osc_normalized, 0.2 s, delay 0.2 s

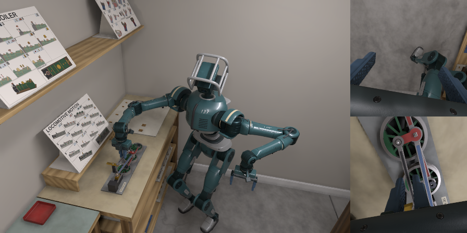R 565 -185 92, 0 0 -100, -39 92 0, 15. L 189 420 33, 0 0 -100, 42 -91 0, 110. Base. Camera 1163 823 1107, -60 -59 -54, -71 71 2

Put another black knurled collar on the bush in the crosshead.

[-0.221, -0.229, 0.020, 0.002, 0.003, 0.099, 0.51, 0.000, 0.000, 0.000, 0.000, 0.000, 0.000, -1.00, 0.000, 0.000, 0.000]
